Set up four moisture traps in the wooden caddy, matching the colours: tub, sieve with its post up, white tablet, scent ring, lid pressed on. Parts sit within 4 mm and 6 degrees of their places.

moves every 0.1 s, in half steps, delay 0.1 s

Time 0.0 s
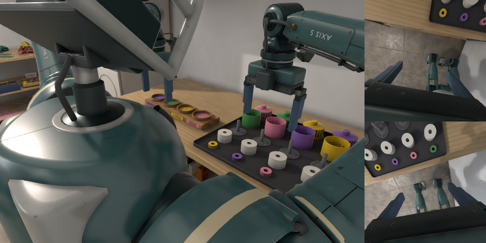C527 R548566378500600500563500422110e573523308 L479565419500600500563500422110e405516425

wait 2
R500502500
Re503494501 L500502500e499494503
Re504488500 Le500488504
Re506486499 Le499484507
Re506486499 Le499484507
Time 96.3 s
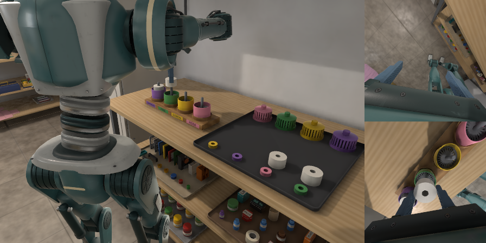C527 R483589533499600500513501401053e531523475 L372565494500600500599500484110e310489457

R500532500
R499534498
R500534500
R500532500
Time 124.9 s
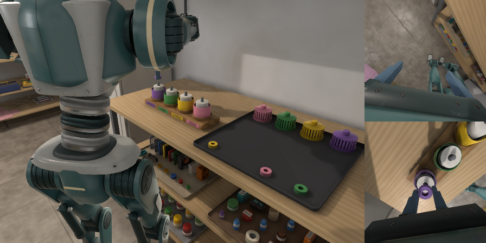C527 R465590551500600501513501401033e503526487 L372565494500600500599500484110e310489457

R500532500
R500530500
R500528500
R500526500501498502500
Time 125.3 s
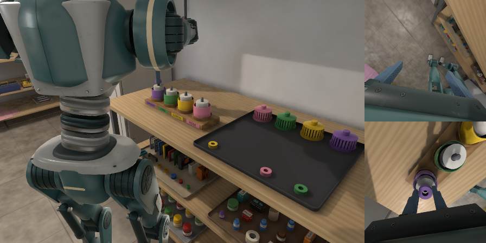C527 R465596551500600501513501401033e502529487 L372565494500600500599500484110e310489457

R500516500
hold
hold
R502502499500500500510
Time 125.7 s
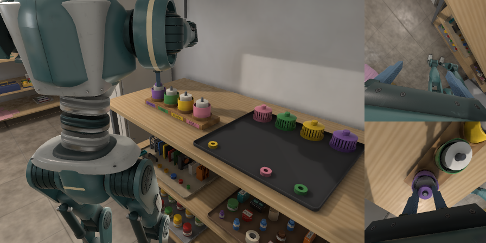C527 R465600551499600501514501401033e502531486 L372565494500600500599500484110e310489457

R502502499500500500509
hold
hold
R500486500500502500510
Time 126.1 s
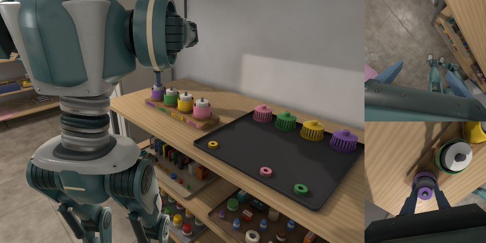C527 R465600551499600501514501401042e502531486 L372565494500600500599500484110e310489457

R500466500
R509448487
R526438460
R544450436
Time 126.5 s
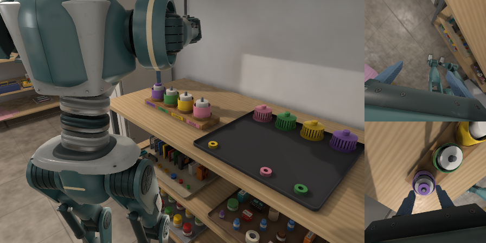C527 R467592549499600501513501401052e505527486 L372565494500600500599500484110e310489457

R557474417
R560498409
R561512407499500498503e596492441
R564516408e587490439
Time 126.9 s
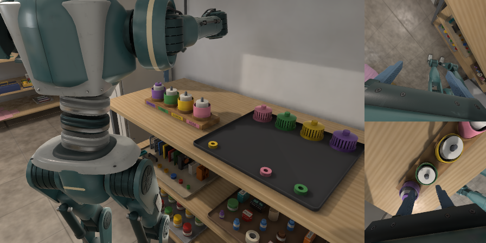C527 R479587532499600502513502401052e528522477 L372565494500600500599500484110e310489457

R562516408498500501500
R563518406
R563516406
R563516406
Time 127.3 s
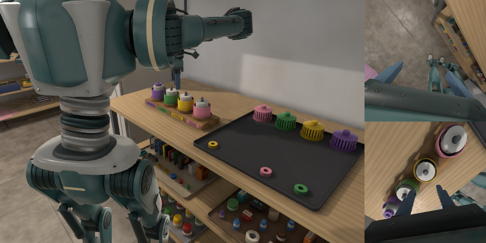C527 R492591512499600502513502401055e545521463 L372565494500600500599500484110e310489457

R562516408
R562518408
R562516408
R560516409
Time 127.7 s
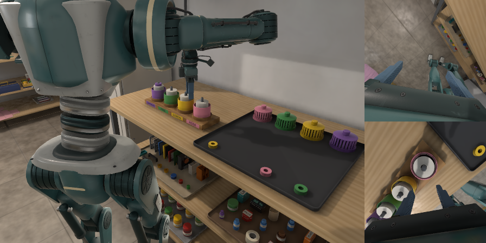C527 R506594492499600502513502401055e559522443 L372565494500600500599500484110e310489457

R562516408
R562516408
R562514408
R561516407
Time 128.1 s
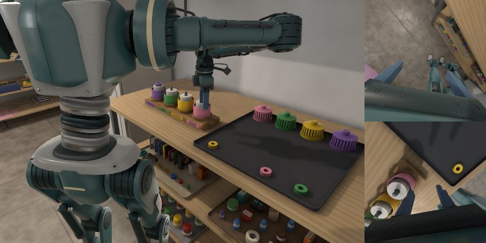C527 R520597472499600502513502401055e566523418 L372565494500600500599500484110e310489457

R559516407497500499500
R562516408
R564516408e466490375
R561514407e455490380
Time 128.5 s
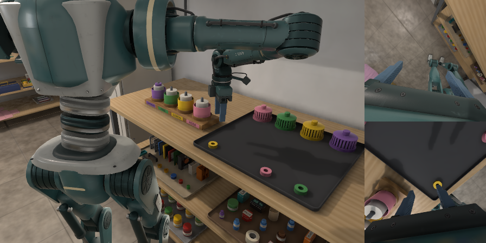C527 R533601453499600501513501401055e563521390 L372565494500600500599500484110e310489457

R561514407e445484389
R561516407e442480406
R561516407e441476417
R562514408e443474432
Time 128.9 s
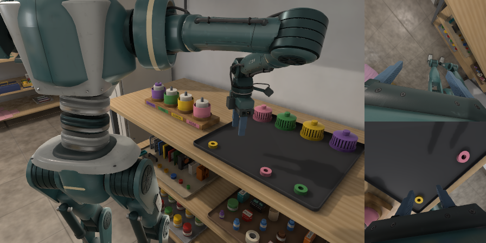C527 R547604433499600501513501401055e552518366 L372565494500600500599500484110e310489457

R562514408e446478443
R561514407e451478454
R559516407e458484466
R562516408
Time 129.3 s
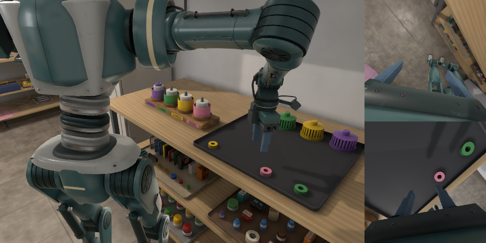C527 R560608413499600501513501401055e540513353 L372564494500600500599500484110e310489457

R560514409e479476488
R560516409e494466501
R559518412e503476507
R551520424
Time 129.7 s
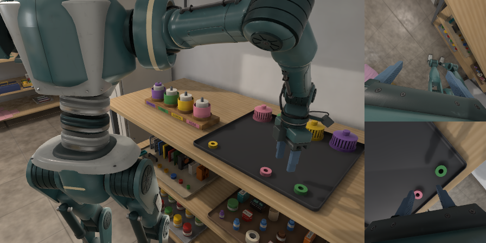C527 R574611394500600501513501401055e535508350 L372565494500600500599500484110e310489457

R538520443
R523516468
R509508487
hold
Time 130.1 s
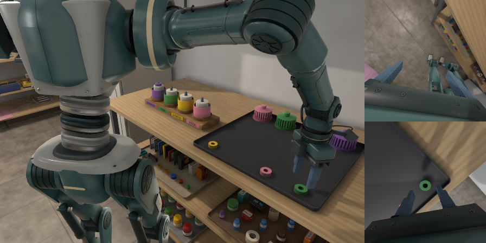C527 R581615383500600501513501401055e536509350 L372565494500600500599500484110e310489457

hold
R500520500
R501538502
R501546502
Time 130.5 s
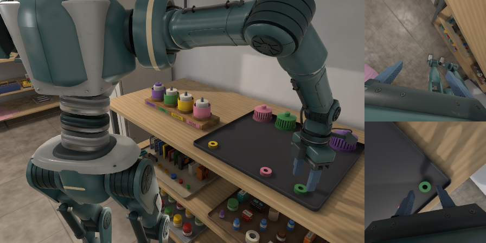C527 R581618383500600501513501401055e536510350 L372565494500600500599500484110e310489457

R498542501
R497526499
hold
R500500500
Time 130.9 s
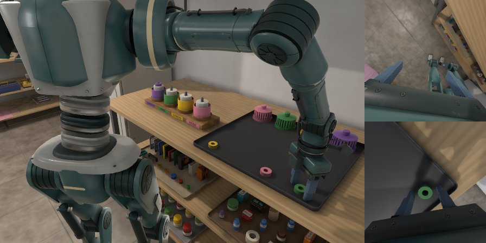C527 R581625383500600501513501401055e540514353 L372565494500600500599500484110e310489457

R500500500500500500474
hold
hold
hold
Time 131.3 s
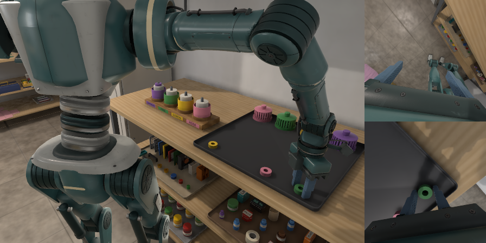C527 R581625383500600501513501401036e540514353 L372565494500600500599500484110e310489457

hold
hold
R500496500500500500494
R498480505e490490493
R491462515e488480492
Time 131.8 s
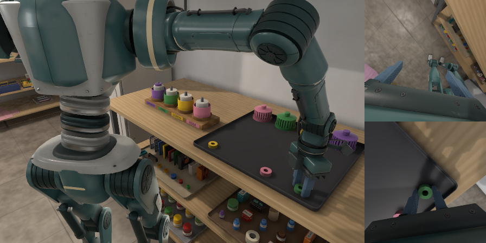C527 R581624384500600501513501401033e540514353 L372565494500600500599500484110e310489457

R474456540e493468499
R458458567e501468506
R447466583e511478515
R445474588e517488519
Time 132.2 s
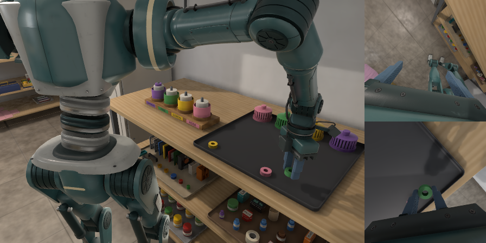C527 R574615394500600501513501401033e538508352 L372565494500600500599500484110e310489457

R443480592e523498522
R443482592e527508525
R443482592e531514530
R443482592e537520538
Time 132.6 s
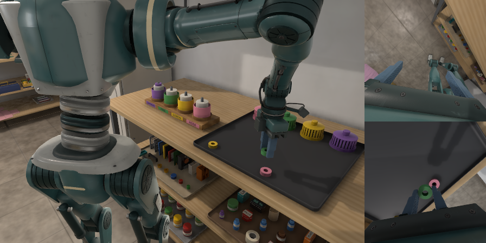C527 R561611413500600501513501401033e543507357 L372565494500600500599500484110e310489457

R443482592e540522541
R442482590e544526555
R443482592e547528560
R443482592e547532571
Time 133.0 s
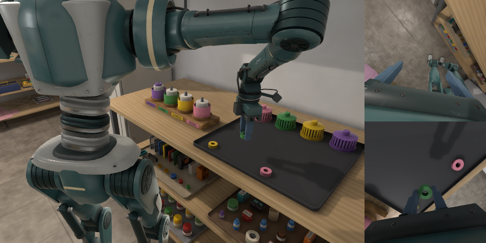C527 R548607433500600501513501401033e551512366 L372565494500600500599500484110e310489457

R443482592
R441482593
R443482592
R441482593
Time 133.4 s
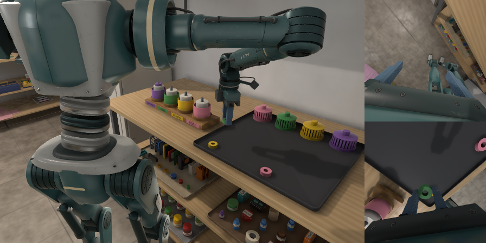C527 R536602452499600501513501401033e561518384 L372565494500600500599500484110e310489457

R441480593
R443480592
R443482592
R442482590e492508618
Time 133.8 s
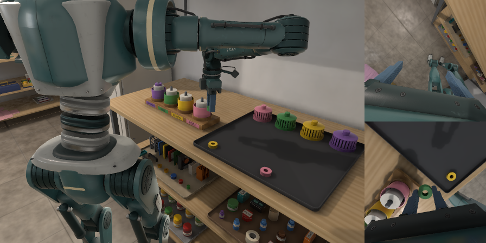C527 R523598472499600500513500401033e566524409 L372565494500600500599500484110e310489457

R441480593502500499500
R443480592
R442482590
R443482592
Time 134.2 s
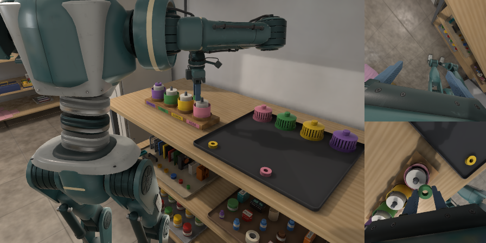C527 R510594491500600500513500401033e562525434 L372565494500600500599500484110e310489457

R441480593
R440480591
R442482590
R443482592
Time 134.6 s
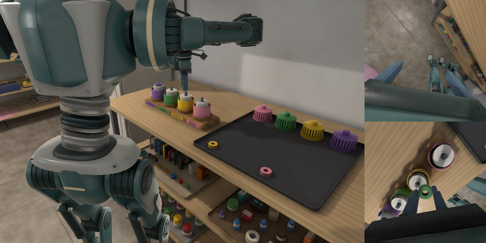C527 R497590510500600500513500401033e552526455 L372565494500600500599500484110e310489457

R444488589
R446494584
R457506565
R473516543e458502532
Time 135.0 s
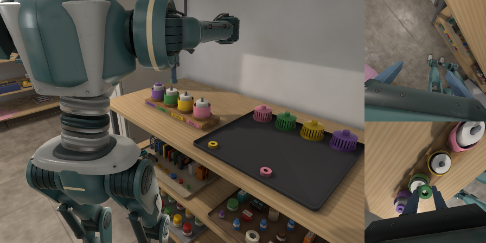C527 R485588529500600500513500401033e537526471 L372565494500600500599500484110e310489457

R489516520
hold
hold
hold
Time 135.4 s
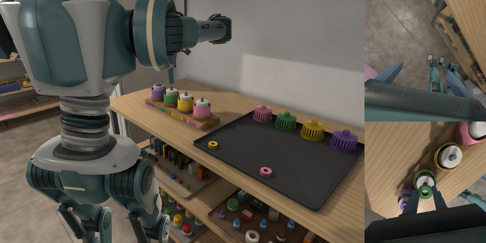C527 R483590533500600501513501401033e531526475 L372565494500600500599500484110e310489457

R500512500
R500526500
R500532500
R500532500
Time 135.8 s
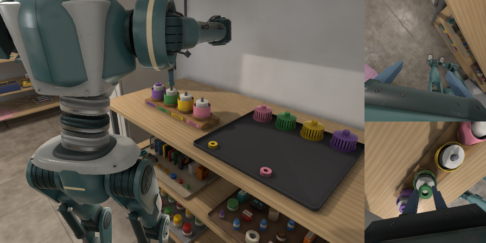C527 R483594533500600501513501401033e531527475 L372565494500600500599500484110e310489457

R500530500
R499526498
R499516498
R500506500
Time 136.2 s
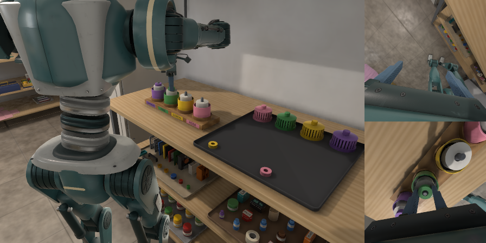C527 R483600533500600501513501401033e530531475 L372565494500600500599500484110e310489457

hold
hold
R500502500500500500510
R500502500500500500509
hold
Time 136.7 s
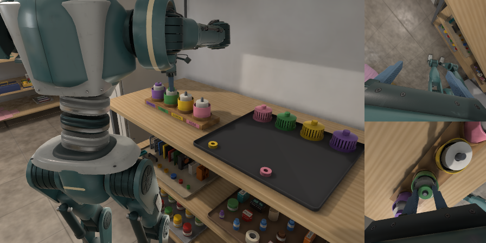C527 R483600533500600501513501401039e530531475 L372565494500600500599500484110e310489457

hold
R502488499500500500510
R501466497
R511458475
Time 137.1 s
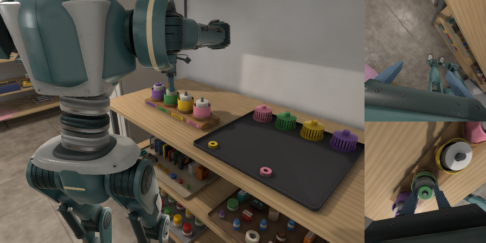C527 R483599532500600501513501401042e530531475 L372565494500600500599500484110e310489457

R528470437
R543490410
R547506400
R546516398
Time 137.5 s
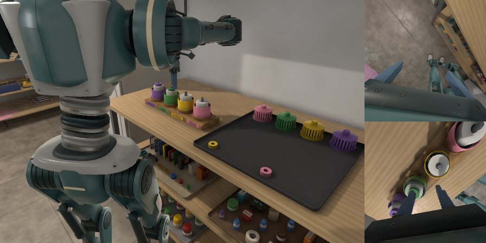C527 R488593521500600501513501401052e541527467 L372565494500600500599500484110e310489457

R546520398
R547520395498500501503
R548520397
R548520397
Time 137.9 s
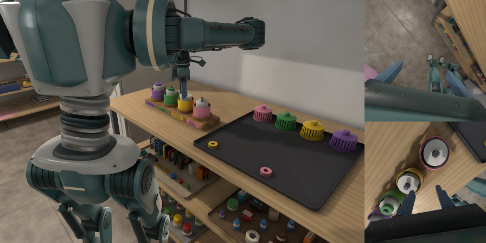C527 R498596499499600501513501401052e555528450 L372565494500600500599500484110e310489457

R548520397
R544518399
R546518398
R548520397
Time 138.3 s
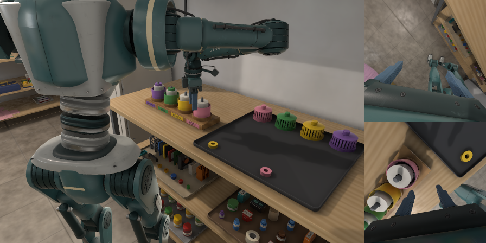C527 R509601477499600501513501401055e564527428 L372565494500600500599500484110e310489457

R548522397
R545528401
R542536404
R535542423497500499500
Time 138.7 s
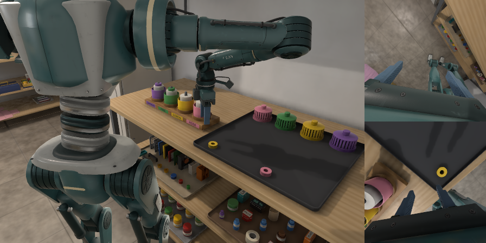C527 R519606456499600501513501401055e565523402 L372565494500600500599500484110e310489457

R523546450
R512536477
R505518491
hold
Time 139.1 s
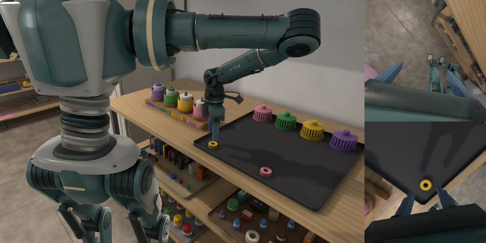C527 R524614444499600500513500401055e564520393 L372565494500600500599500484110e310489457

hold
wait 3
R499500503
hold
hold
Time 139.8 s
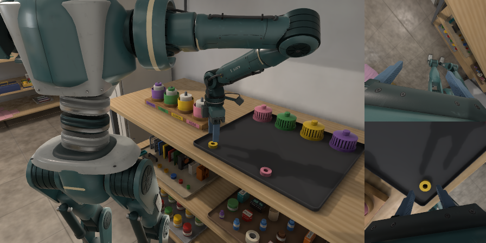C527 R524615444499600500513500401055e564520393 L372565494500600500599500484110e310489457

hold
R500518500
R500536500502500499500
R500544500
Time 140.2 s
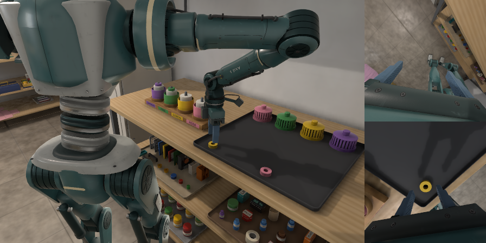C527 R524618444499600500513500401055e564520394 L372565494500600500599500484110e310489457

R499540498
R499526498
hold
hold
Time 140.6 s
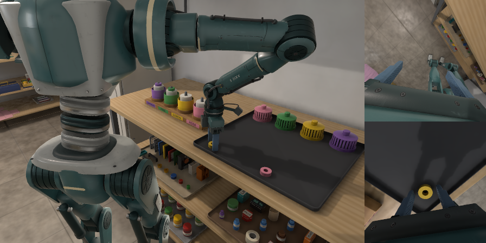C527 R524624444500600501513501401055e565523399 L372565494500600500599500484110e310489457

R500498500500500500474
hold
hold
hold
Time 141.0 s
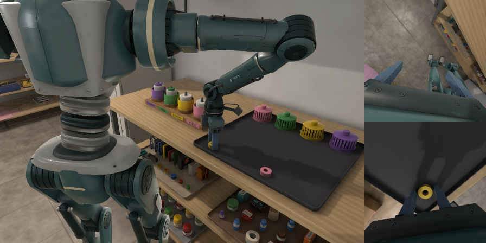C527 R524624444500600501513501401039e565523399 L372565494500600500599500484110e310489457

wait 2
R501498502
R499480503501500502494
R496460506
R491440524500500500500
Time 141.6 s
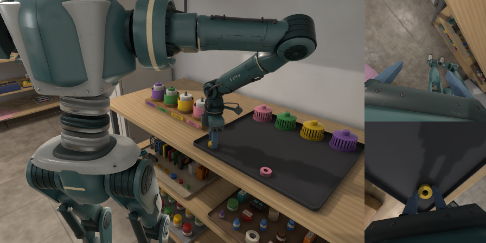C527 R524623444499600501513501401033e565523398 L372565494500600500599500484110e310489457

R486428546
R478432567
R473446580
R470456590e509518588
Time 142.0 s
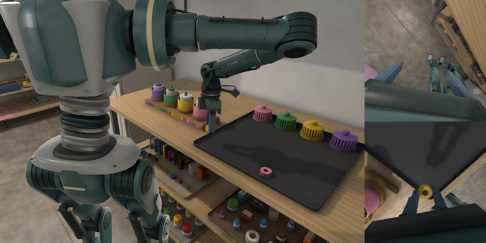C527 R521609453499600501513501401033e565522399 L372565494500600500599500484110e310489457

R468462595e503510599
R468464595
R468466595
R469468593
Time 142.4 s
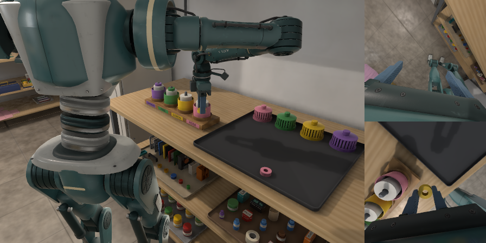C527 R515600473499600501513501401033e565525420 L372565494500600500599500484110e310489457

R468466595
R468466594
R468468594e466488585
R468474594
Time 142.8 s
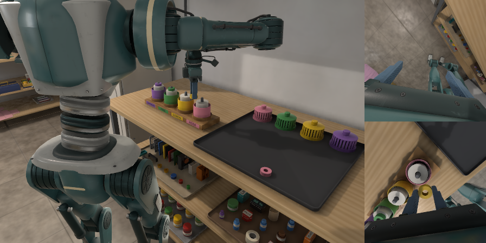C527 R508593493499600501513501401033e560525439 L372565494500600500599500484110e310489457

R471482587
R478496567
R486508546
R494512520
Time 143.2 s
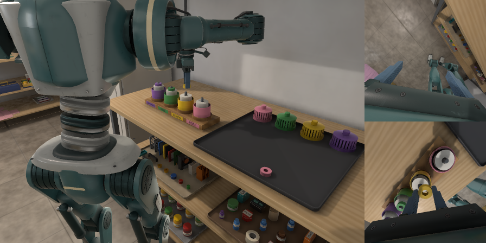C527 R501589511499600500513501401033e552524455 L372565494500600500599500484110e310489457

hold
hold
R500500500
R500502500
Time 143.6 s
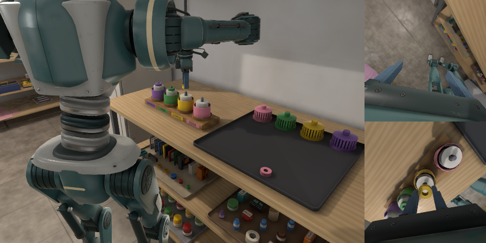C527 R500590513499600501513501401033e550525457 L372565494500600500599500484110e310489457

R498512501
R498524501
R498530501
R500530500
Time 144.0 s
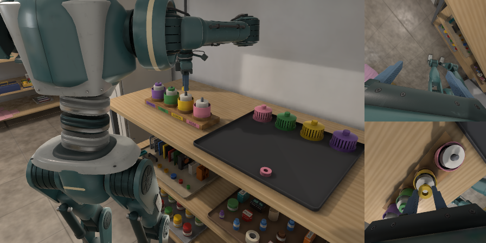C527 R500593514499600501513501401033e550526457 L372565494500600500599500484110e310489457

R500528500500502500500
R500524500
R500516500
hold
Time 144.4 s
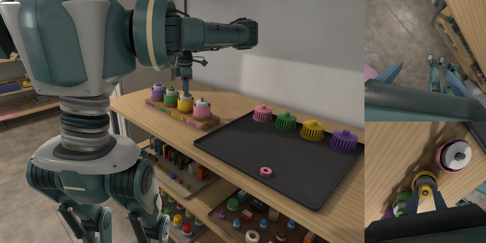C527 R500599514499600501512501401033e549528458 L372565494500600500599500484110e310489457

hold
R500502500500500500510
R500502500500500500509
hold
hold
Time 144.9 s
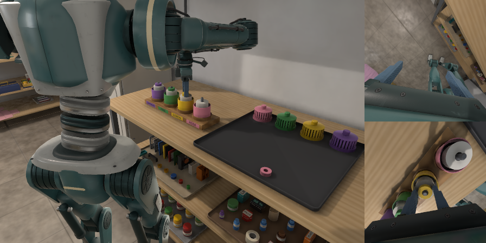C527 R500599514499600501512501401042e549529458 L372565494500600500599500484110e310489457

R500496500500500500510
R500478500
R502458495
R515444471
